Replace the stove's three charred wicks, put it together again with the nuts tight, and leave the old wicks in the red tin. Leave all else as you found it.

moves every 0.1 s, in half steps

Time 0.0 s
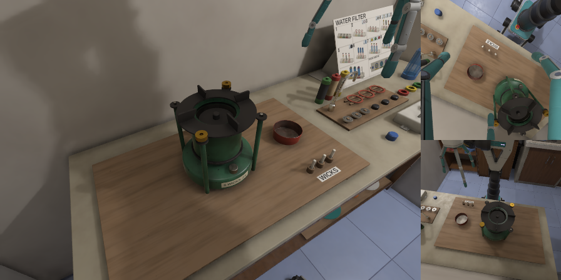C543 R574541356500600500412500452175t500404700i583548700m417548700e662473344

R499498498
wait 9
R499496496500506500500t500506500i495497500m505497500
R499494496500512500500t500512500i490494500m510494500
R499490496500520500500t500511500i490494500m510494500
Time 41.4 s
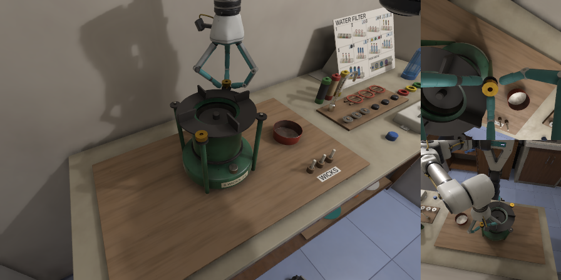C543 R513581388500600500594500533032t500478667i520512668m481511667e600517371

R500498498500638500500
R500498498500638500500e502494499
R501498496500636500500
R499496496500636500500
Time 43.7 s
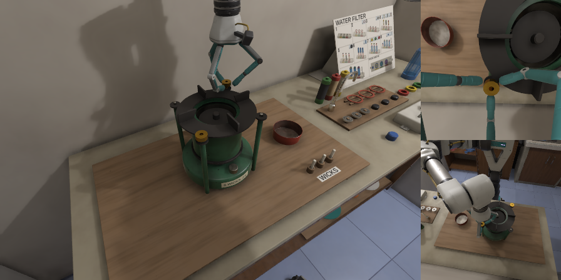C543 R513581388500600500400500501032t500478667i520512668m481511667e600510369

R500496498500496500500
R500496498500492500500t500505500i496497500m504498500
R500496498500484500500t500505500i500500499m505497500
R500498498500464500500t500501500
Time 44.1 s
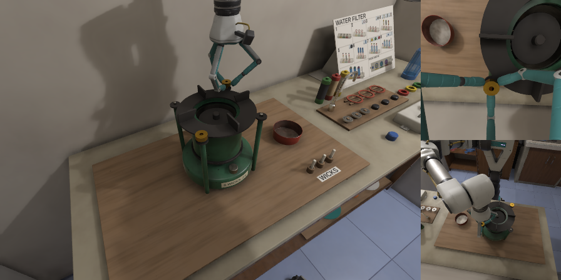C543 R513581388500600500400500497023t500483668i517510668m485509668e601511369

R499498498500438500500t500503498i496497498m503498498
R499498496500410500500t500507495i490494495m507496495e500502500
R499498496502390500500t500510494i487492494m510495493
R499496496502380500500
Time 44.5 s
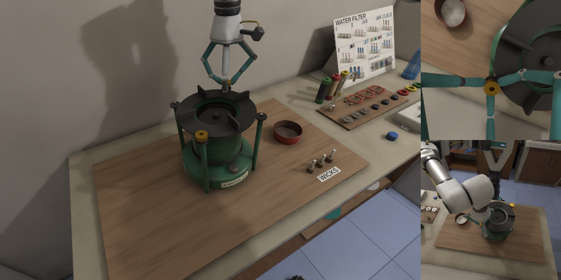C543 R513581388500600500412500452021t500484667i515510667m486507667e601511370

R499494496500376500500i489492494m511495494
R500494498500374500500
R500494498500372500500i490492495
R501494496502372500500
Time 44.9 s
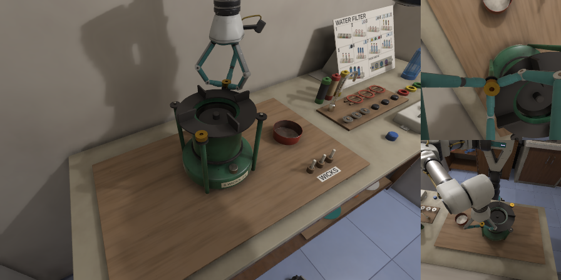C543 R513581388500600500468499405021t500484667i515510667m485508667e601513370

R501494496502372500500t500509495i489491494m513495493
R501494496502372500500t500511494i487490492m514494492
R502494499500374500500t500512493i486489491m516493491
R502494499500374500500
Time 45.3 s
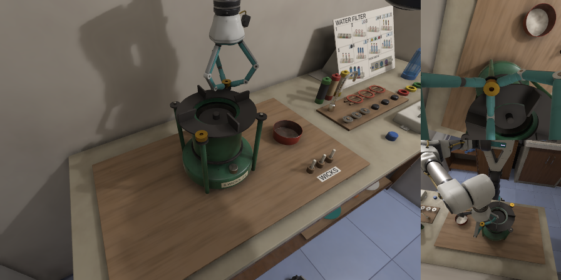C543 R513581388500600500543500410020t500484667i515509667m486508667e601514370

R502492499500374500500
R502492499502372500500
R502492499501372502500
R502492500500372502500
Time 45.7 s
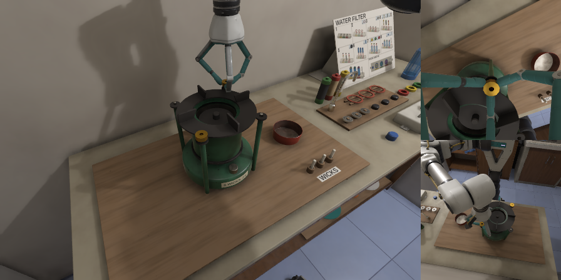C543 R513581387500600500593500464020t500484667i515509667m486508667e601516371

R502492500500374500500e498504500
R502492500500374500500e496500499
R500496500500372500500
R500498500500396500500
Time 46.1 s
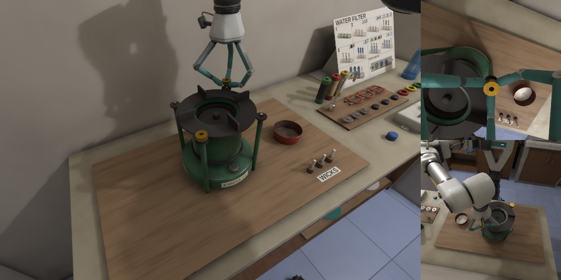C543 R513580387500600500592500538020t500484667i516508667m486508667e600516371

R500496500500436500500
hold
hold
R500498500
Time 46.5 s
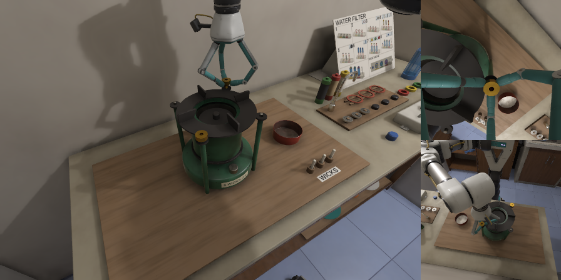C543 R513580387500600500578500563020t500484667i516508667m486508667e600516371

Ri485492492m515493491
R500488498500510500500
R502472499500526500500
R518458484500540500500
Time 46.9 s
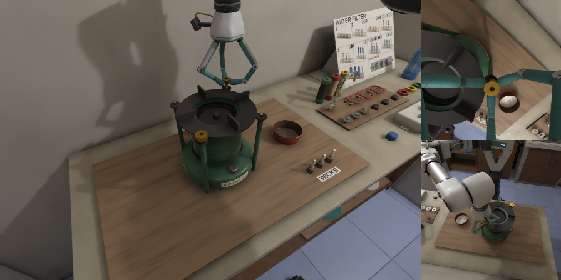C543 R513578388500600500581500559020t500484666i516509668m487509666e600516371

R543456459500546500500t500509495i487492492m512493493
R569464434500548500500t500507497i489494494m509494495
R587476420500548500500i488494493
R592492415500548500500
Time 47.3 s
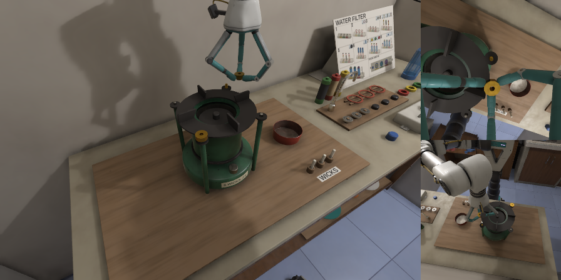C543 R523572379499600501594500534021t500484667i516509668m487508666e612512372

R593508413498548500500t500509496i486493492m511494494
R590524415498548500500t500510495i485492491m513493493
R588534416498548500500t500511494i484491490m514492492
R585544418498548500500e580512501
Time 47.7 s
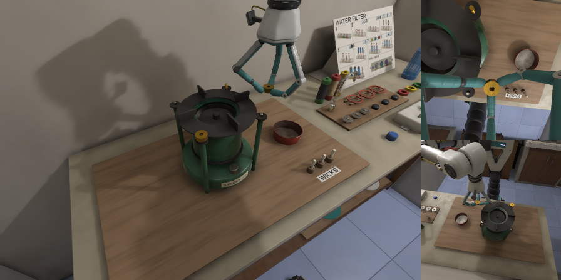C543 R539575365499600501600501506020t500484667i516509667m487508666e627513373

R583554421499550498500
R575568427499550498500
R566586438499548498500
R556598447498548500500t500507497i489494494m510495495
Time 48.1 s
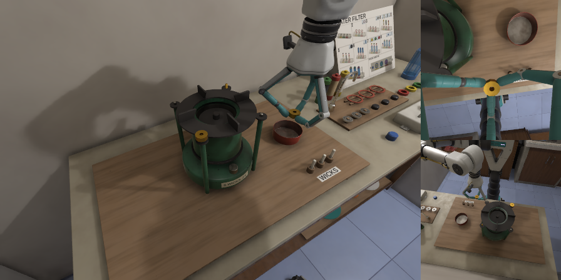C543 R553587352499600501597501477020t500484666i516509667m487508666e639517373

R550604452498548500500
R546608453498548500500e539544499
R544608455498548500500t500508496e535546498
R543610457500548500500e531550499
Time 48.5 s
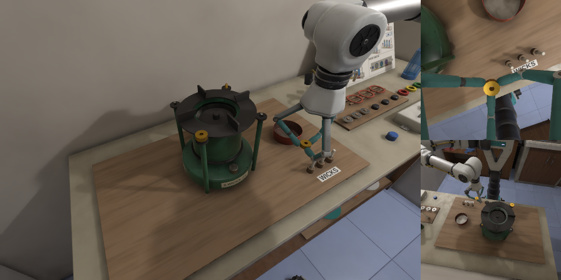C543 R561606345500600500586500450021t500484667i516509667m487508666e645524373

R545610457500548500500e530556497
R540606462500548500500e525554498
R532596469500548500500
R522580476500540500500i488493493
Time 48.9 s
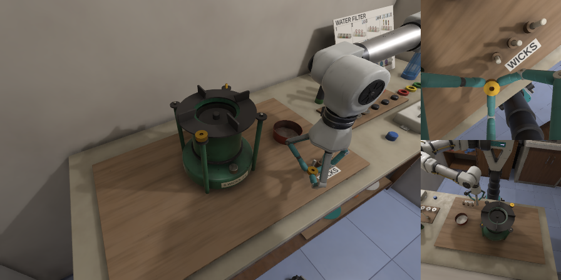C543 R568625338499600500568500427021t500484667i516509667m487508666e648534373

R510558486500524500500
R501536494
hold
R499504498
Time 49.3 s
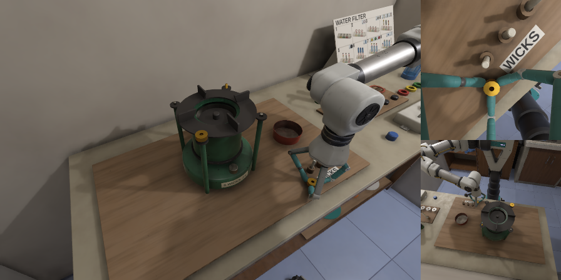C543 R570633337499600500560500420021t500484667i516509667m487508666e648538373

hold
Rt500509495i487493493m511494494
Rt500511494i485492492m512493493
Rt500505497i492496496m507496497
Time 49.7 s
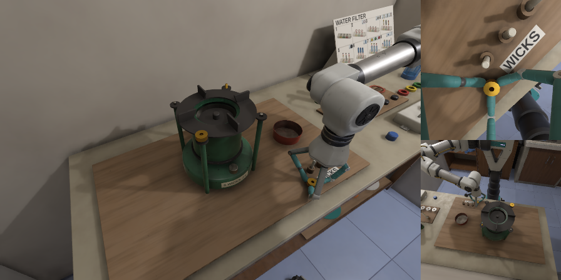C543 R570633337499600500560500420020t500484667i516509667m487508666e648538373

R500498498500498500500t500500501i500499500m501500500
R500498498500496500500t500499500i501500500m499500500
Rt500498500m499501500
R499488498500496500500t500498500i501501500m499501500
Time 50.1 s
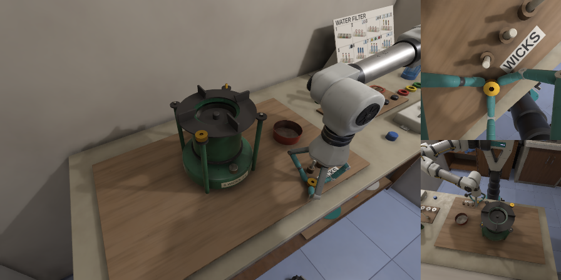C543 R570633337499600500562500421024t500482667i517509667m485509667e648538373

R499470498t500497500i502501500m498501500
R488442497500504500500t500493500i507504500m492504500
R474414496500514500500i505503500m493504500
R454394495500526500500m496502500e468446507
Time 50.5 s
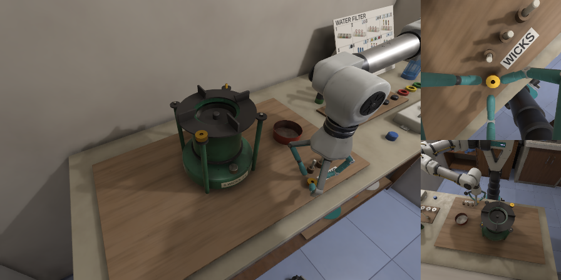C543 R568625337499600500560500420038t500475667i523513667m478513667e647535373

R439386496500534500500
R432384494500540498500
R430386493500542498500
R428384493500542500500
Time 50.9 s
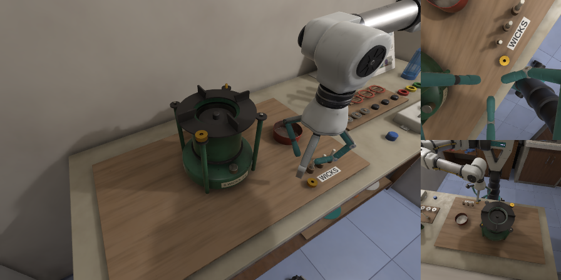C543 R557606337500600500541500409040t500474667i523513667m477513667e637524374

R427386495500544500500
R428390493500544500500
R425402495500544500500e438442491
R423418494500544500500
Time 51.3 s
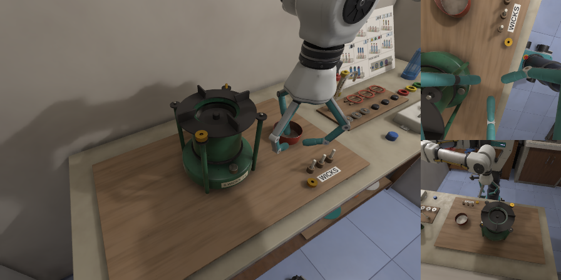C543 R545587336500600500516500401040t500474667i523513667m477513667e625514374

R421434494500546500500
R421448494500546500500
R421460494500546502500
R423468494501546502500
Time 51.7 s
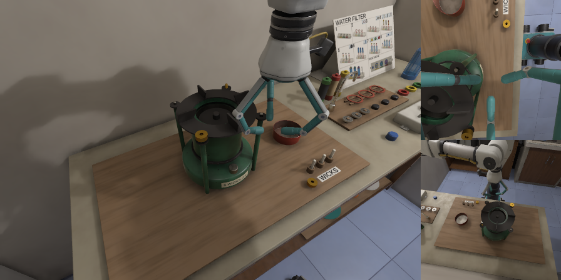C543 R531577336500600500488500401040t500474667i523513667m477513667e612507371

R423476494501546502500
R421480494500546500500
R421484494500546500500
R421486494500546500500
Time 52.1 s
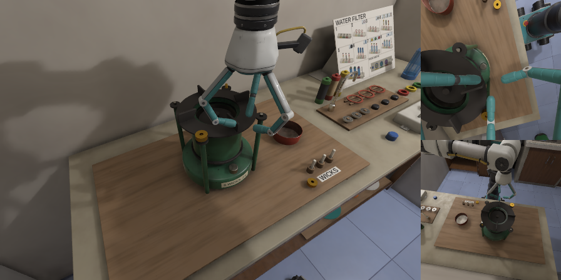C543 R518573335500600500461500408040t500474667i523513667m477513667e600504367

R423490494501546502500
R423494494501546502500
R423498494501544502500
R432500494500540500500
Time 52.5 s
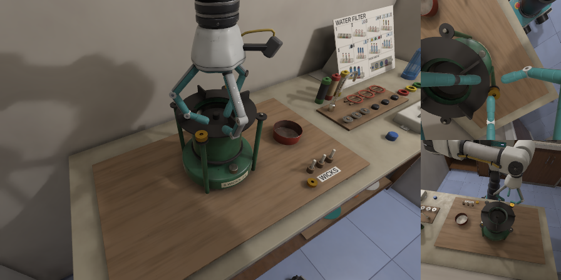C543 R504572334500600500437500422040t500474667i523513667m477513667e589502363

R446500495500532500500
R466500496500520500500
R482500496
R495498497501504502500
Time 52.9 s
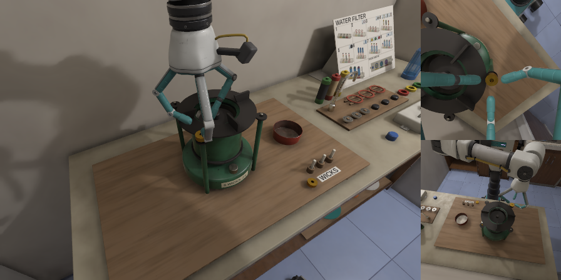C543 R497573334500600500426500432040t500474667i523513667m477513667e582502360

hold
hold
hold
hold
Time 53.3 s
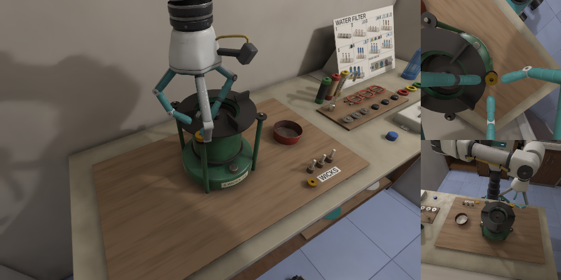C543 R497572334499600500426500433040t500474667i523513667m477513667e583502360

R499516498i499500500
R497534495t500504498i495498498m505497498
R497550495499500498500t500502500i498499500m502499500
R497550497t500503499i497498499m503498499
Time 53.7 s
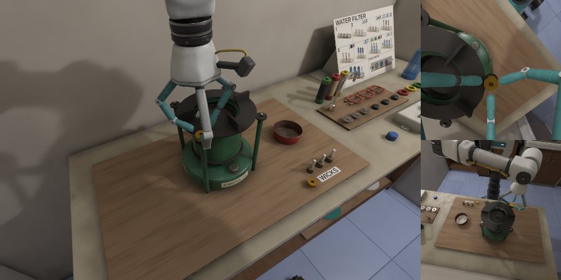C543 R497579334500600500426500433034t500477666i520512667m480511666e582504360

R499534498t500499501i500500501m499501501
Rt500499501
Ri501501501
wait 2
Rt500505500i496498500m504498500
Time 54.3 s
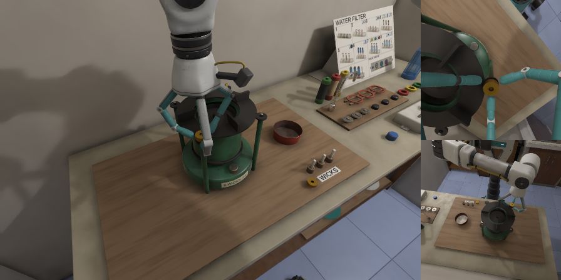C543 R497582334500600500426500433035t500476667i520512667m480512667e582507361

hold
Rt500505500i496497500m504497500
Rt500505500i496497500m504497500
Rt500505500i500499500
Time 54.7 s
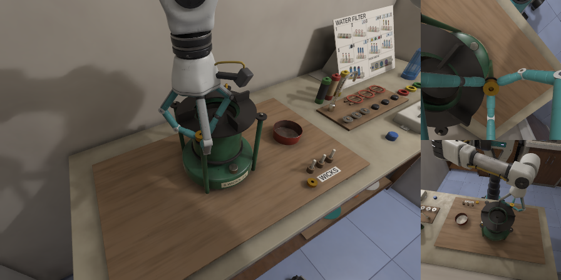C543 R497582334500600500426500433023t500483668i517509668m485509668e582507361

Rt500502499i497498499m502499499
Rt500507495i490495494m509495495
Rt500510493i487493492m512493493
R499498498502494500500i488493493
R499498498502482500500m510494494
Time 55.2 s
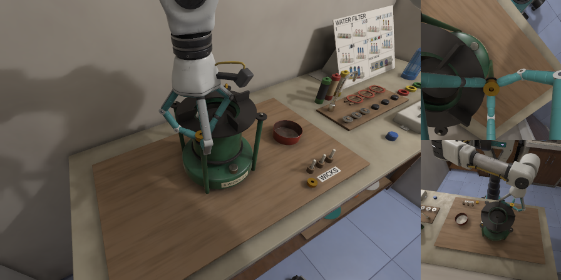C543 R497582334500600500427500431021t500484666i515509667m486509666e582507361

R499496496500470500500t500508495
R499498496500460500500
R499498498500452500500
R499496498500444500500
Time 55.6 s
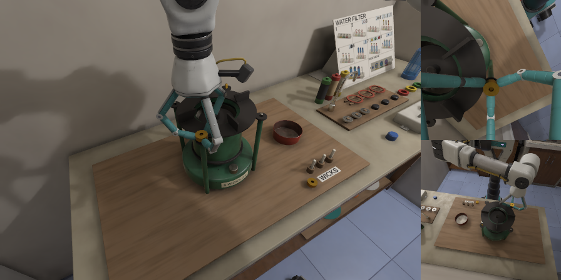C543 R497582334500600500446500416021t500484666i515509667m485508666e582508361

R499496498500452500500
R499498498500470500500
hold
Rt500510495i488492493m513494493
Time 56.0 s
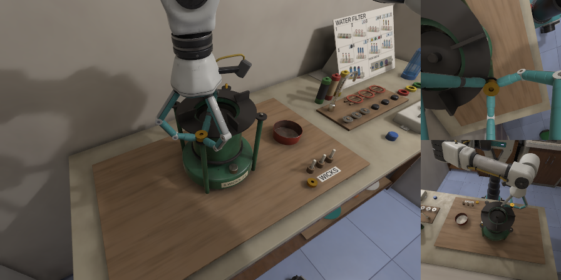C543 R497582334500600500462500408021t500484666i515509667m485508666e582509361

hold
Rt500508496i489493494m511494494
R499496496500484500500
R499496496500458500500
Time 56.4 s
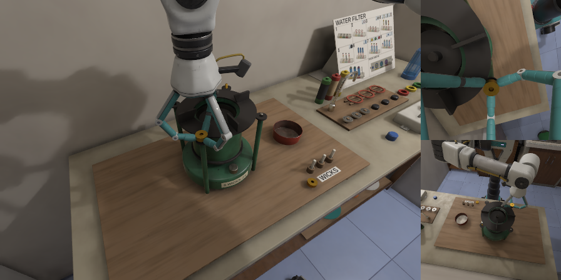C543 R497582334500600500466500406021t500484666i515509667m486508666e582509361

R499496498500424500500
R499496498502396500500
R499496498502378500500
R499498498502370500500
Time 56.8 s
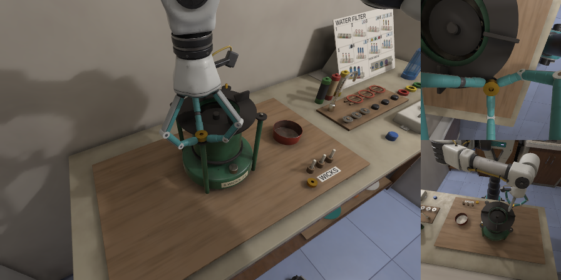C543 R497582334499600500526500403021t500484666i515509667m485508666e581511362

R499498498500366498500e500512502
R499496498500366500500t500510495i488492493m513494493
R500496498500366500500t500511494i486491492m514493492
R500496498500366500500t500512493i485490490m516492490
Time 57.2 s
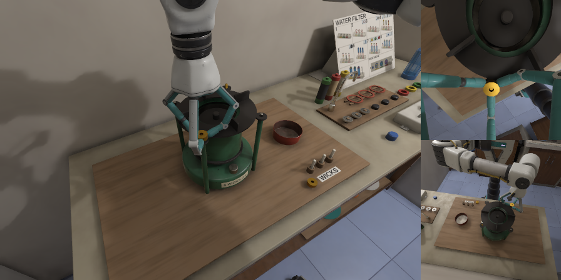C543 R497582334500600500587500452020t500484666i514509666m486509666e581513362

R500496498502366500500
R499496498502366500500i485490491
R500496498500366500500
R500496498500364500500
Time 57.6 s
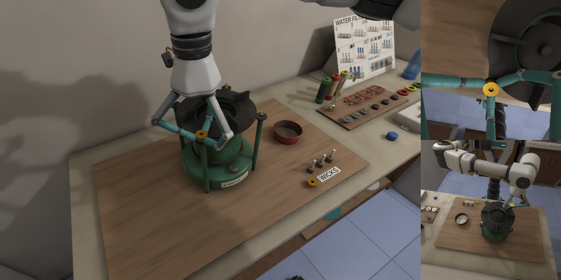C543 R497582334500600500596500529020t500484666i514509666m486508666e580516363

R500496498500364500500
R500496498500366500500
R499496498500366500500
R499496498500366500500
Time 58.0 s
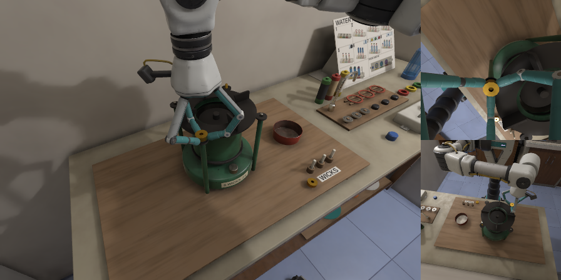C543 R497582334500600500545500589020t500484666i514508666m486508666e580518363

R499496498500366500500
R499496498500366500500
R499496498500366500500
R499496498500366500500
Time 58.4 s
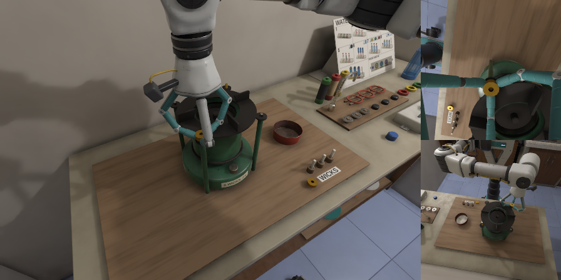C543 R497582334500600500467500594020t500484666i514508666m486508666e580520363

R499496498500366500500
R499496498500364500500
R499496498500364500500e500504500
R499496498500366500500
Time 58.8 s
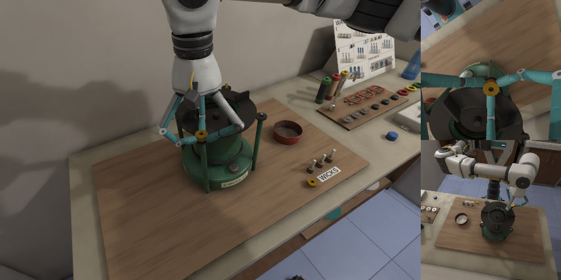C543 R497582334499600500409500542020t500484666i515508666m486508666e580522364

R499496498500390500500
R499496498500432498500
Rt500510495i487492493m514493492
Rt500509496i489493494m512494494
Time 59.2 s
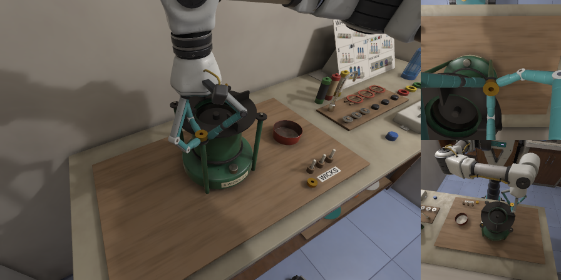C543 R497582334500600500400500503020t500484666i515508667m486508666e580522363

Rt500510495i487492493m513493493
R499498498500500500500t500511494i486492492m514493492
Rt500506497i493496496m507496496
R499498498500504500500t500500501i500500501m501500500
R499498498500510500500t500499500i501500500m499500500
R499498498500516500500t500499500i501501500m499501500
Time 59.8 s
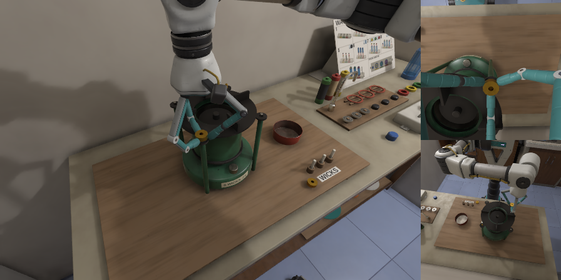C543 R497581334500600500400500507024t500482667i517509667m485509667e580522363

R499498498500536500500t500498499i501501499m499501499
R499498496500562500500t500498499i502501499m498501499
R499498496500592500500t500497499i502502500m497501500
R499498496500614500500t500498500
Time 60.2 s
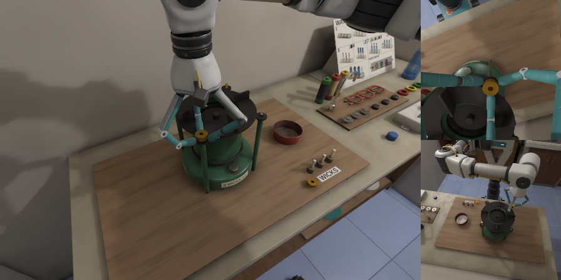C543 R497581334500600500410500544030t500478666i519511667m482510666e580521363

R499498498500628500500m499501501
R500498498500634500500m499501501
R500498498500636500500t500499501m499501501
R500498498500636500500
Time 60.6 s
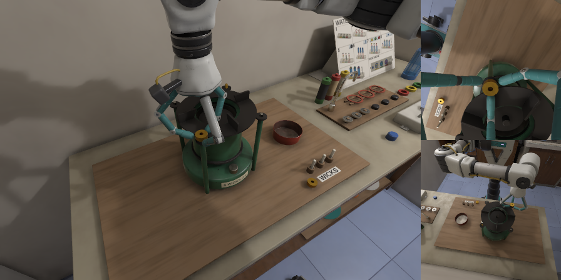C543 R497581334500600500469500595032t500477667i519511667m481511667e580520363

R499498498500636500500i501500500
R499498496500638500500
R499498496500638500500e502484499
R499498496500638500500
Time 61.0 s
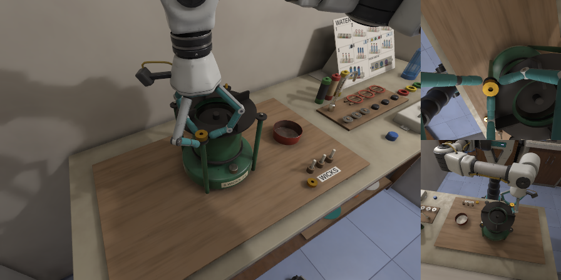C543 R497581334500600500549500587033t500477668i520511667m481511667e580519363

R499498498500636500500
R500498498500636500500
R500498498500636500500
R501498496500638500500
